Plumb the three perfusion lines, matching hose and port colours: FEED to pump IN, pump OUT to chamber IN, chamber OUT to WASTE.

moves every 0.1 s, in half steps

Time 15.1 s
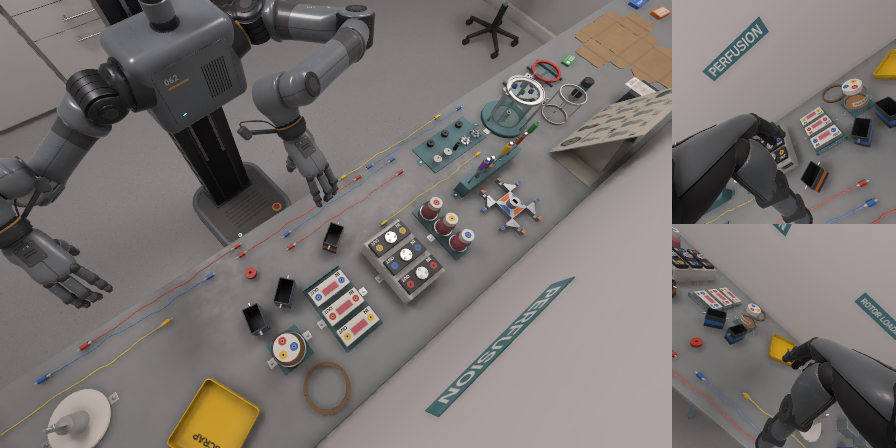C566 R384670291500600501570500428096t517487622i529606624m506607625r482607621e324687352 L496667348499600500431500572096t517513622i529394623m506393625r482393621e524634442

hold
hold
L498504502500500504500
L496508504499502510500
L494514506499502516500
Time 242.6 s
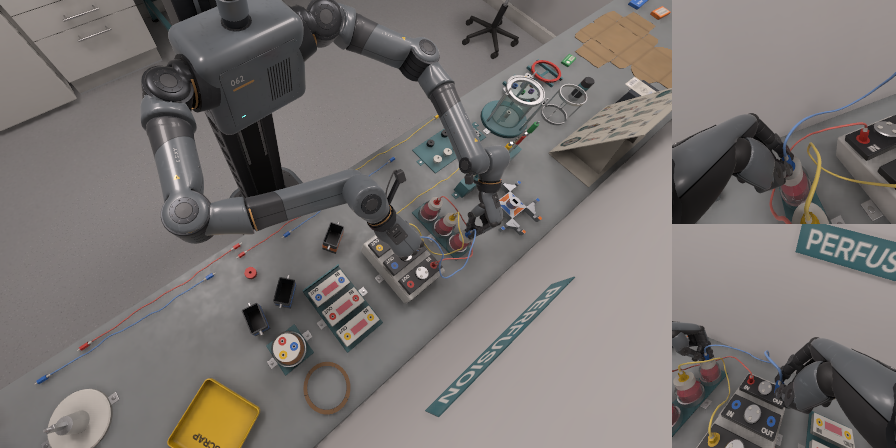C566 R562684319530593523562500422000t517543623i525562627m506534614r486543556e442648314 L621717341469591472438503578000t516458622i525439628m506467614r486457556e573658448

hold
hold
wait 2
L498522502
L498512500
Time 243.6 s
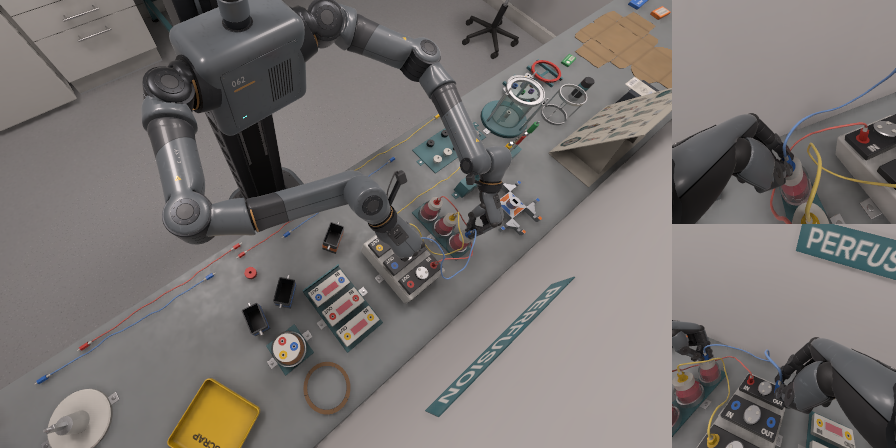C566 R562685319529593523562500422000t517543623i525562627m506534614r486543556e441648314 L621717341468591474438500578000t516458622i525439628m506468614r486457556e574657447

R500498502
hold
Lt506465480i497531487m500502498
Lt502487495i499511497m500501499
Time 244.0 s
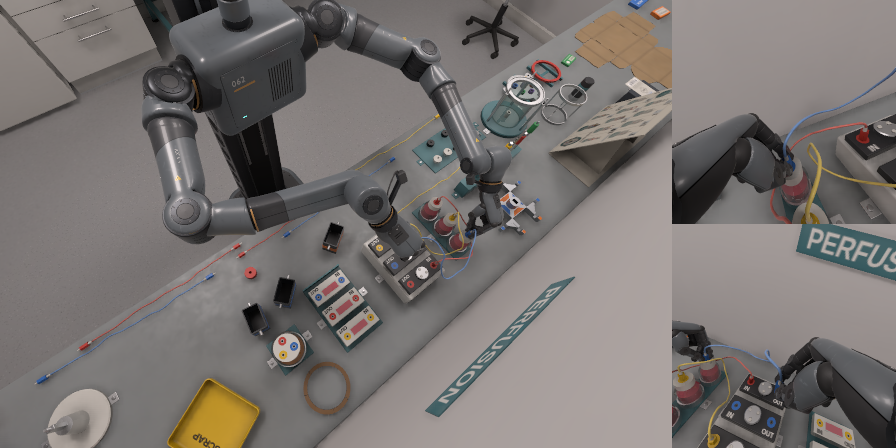C566 R562684319529593523562500422000t517543623i525562627m506534614r486543556e442648314 L621716341468591474438500579000t516458622i525439628m506468614r486457556e574657448

Lt500501500i500499500m500499500
Li500499500
Lt499502500m500497501
Lt498502500i500500499m500496501
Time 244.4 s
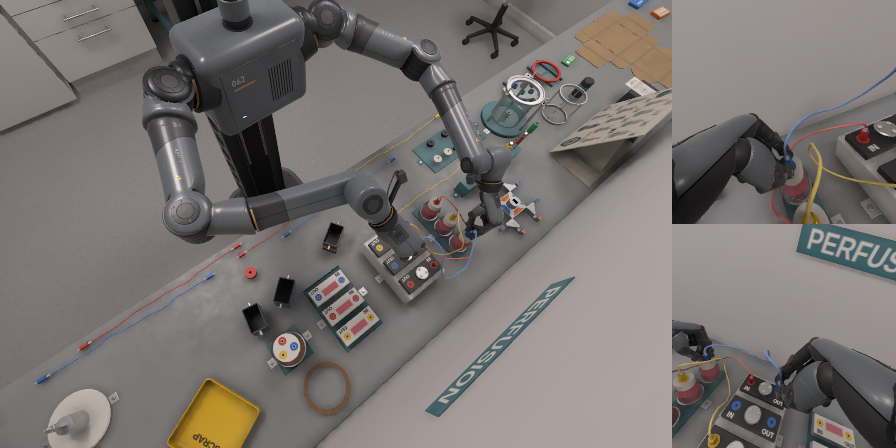C566 R562684319529593523562500422000t517543623i525562627m506534614r486543556e442648314 L621716341468591474438501578000t518459622i525435628m506467613r486457556e574657448

R498500498 L498498498t498506500i500495499m500489504r500501502
Lt498513501i501493497m500480507r500501505
Lt499519502i501491496m500470510r500503506
Lt499517502i501495498m500476508r500502506
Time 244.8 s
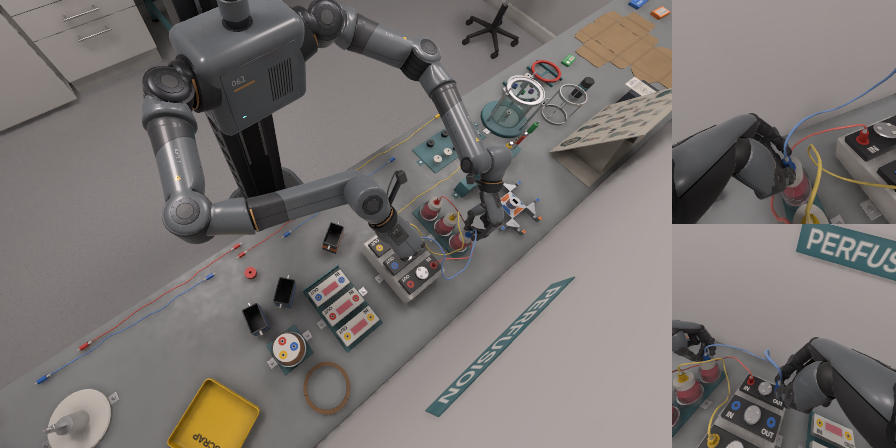C566 R562684319529593523562500422000t517543623i525562627m506534614r486543556e442648314 L621716341468591474438501578014t517469623i526430625m506449619r487459561e574657448

Lt500508501i500498500m500481505r500501505
Li500501500m500489502r500500504
Li500502500
Lm500497501
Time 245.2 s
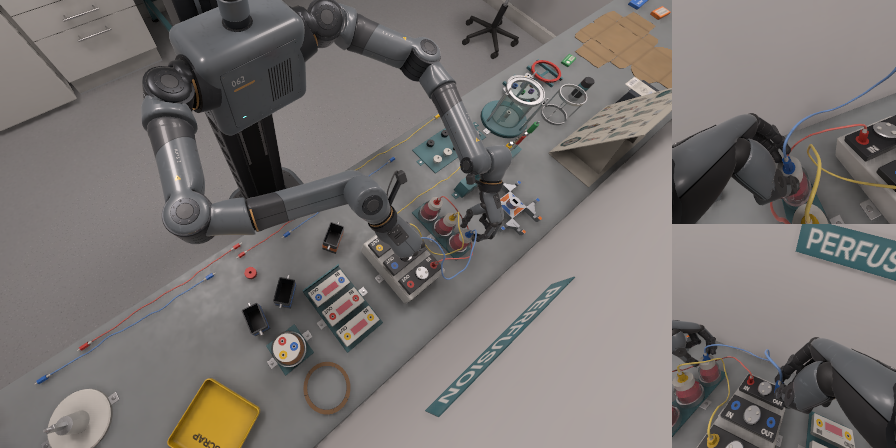C566 R562684319529593523562500422000t517543623i525562627m506534614r486543556e442648314 L620716341468591474438501578032t517477624i526428624m506430624r487460566e574657448

hold
R502500502 L502500502
R506502504
R517504511502500500500 L504496502
R529506518504502498500 L506492504
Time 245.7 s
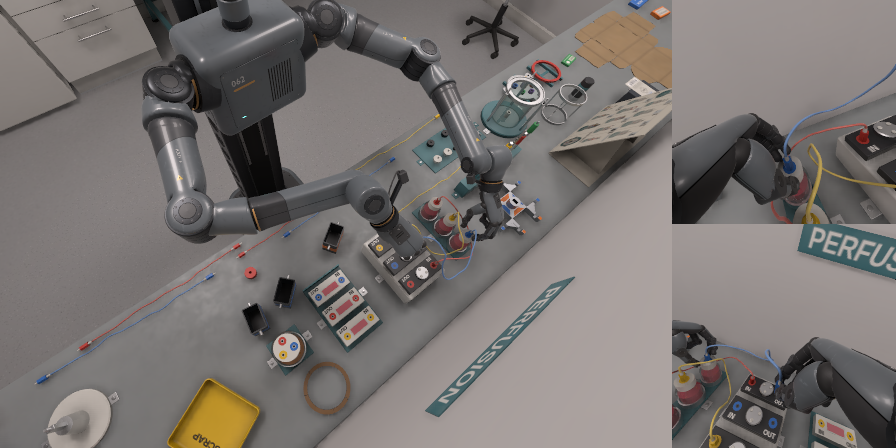C566 R564685320529593524562501422000t517543623i525562627m506534614r486543556e443648315 L621716341468591474438501578032t517477624i526429624m506429625r487460566e574657448

R542510529504502498500 L511484511
R550520531504500498500 L519476517
R544536529504500498500 L525462524e505476512
R533552522504500498500 L524450528
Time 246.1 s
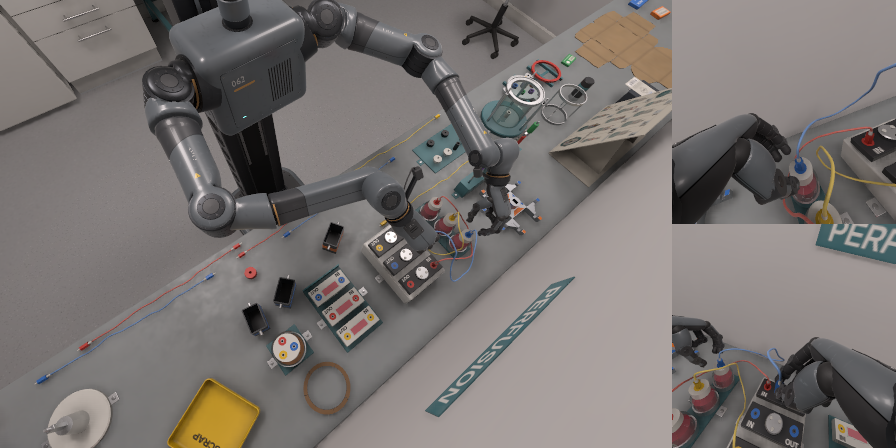C566 R574690326530591527562503421000t517543623i525562627m506534614r486543556e453651320 L625710344468591474438501578032t517477624i526429624m506429625r487460566e574654449

R517566511 L514440535
R504574502 L500436540502500498500
R500572500e498528508 L483434549
R500564500 L471436556502500498500
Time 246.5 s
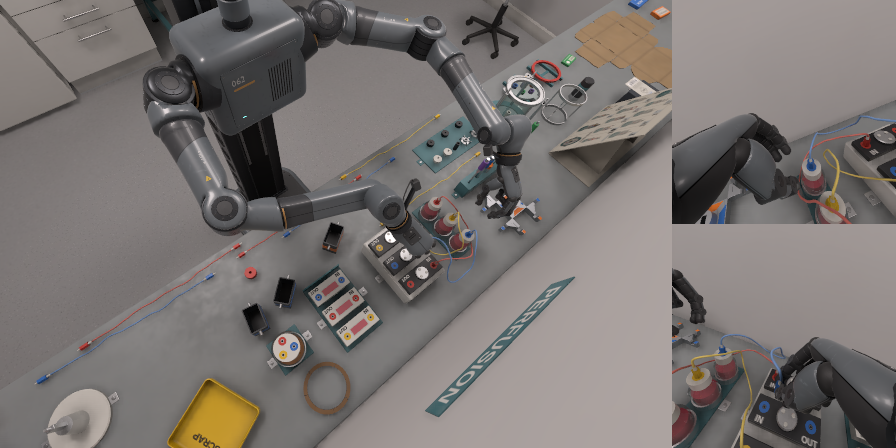C566 R576705328531591528562503421000t517543623i525562627m506534614r486543556e455658323 L625697353470592475438501578032t517477624i526429624m506429625r487460566e575647460

R498550500 L469442554502500498500
R498536500 L471452544
R500522500 L478466531502502500500
R500512500 L485480517
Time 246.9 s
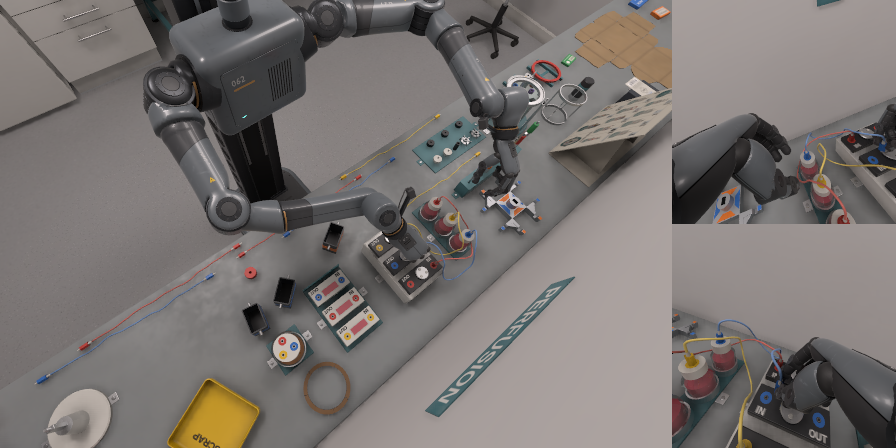C566 R576714328531591528562503421000t517543623i525562627m506534614r486543556e455662324 L619686363471593476438501578032t517477624i526429624m506429625r487460566e574639473

L494490508502500500500
hold
hold
R504504504500500496500
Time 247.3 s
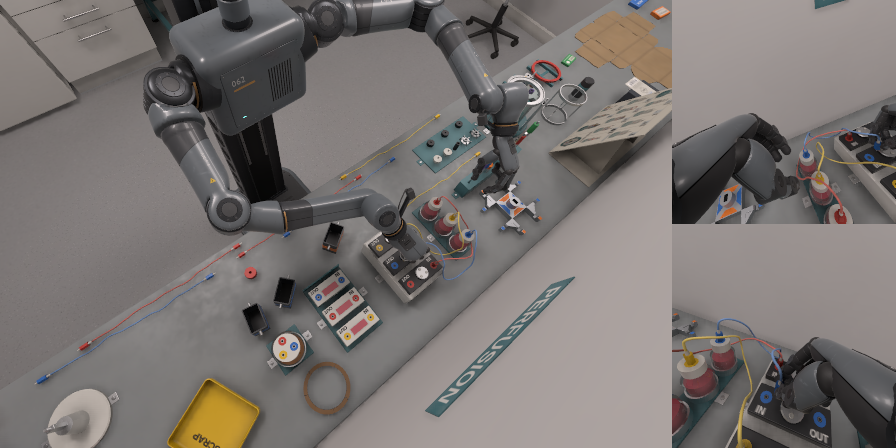C566 R576714328531591528562503421000t517543623i525562627m506534614r486543556e455663324 L619685364471593477438501578032t517477624i526429624m506429625r487460566e573638474

R508510508498502492500
R509514513499502490500
R509516515499500490500
R507514512498498492500 L500500502
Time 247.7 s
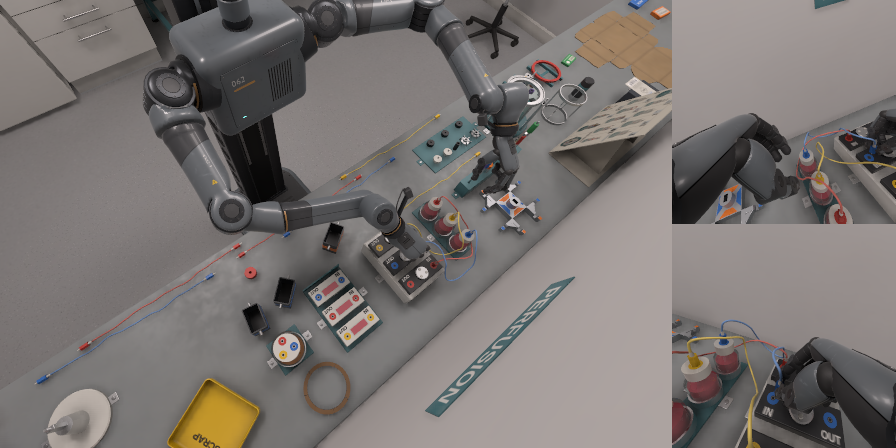C566 R578717330537589527561498421000t517543623i525562627m506534614r486543556e455667326 L619685364471593477438501579032t517477624i526429624m506429625r487460566e573638474

R504512508
R500510502
R500514500
R498516500
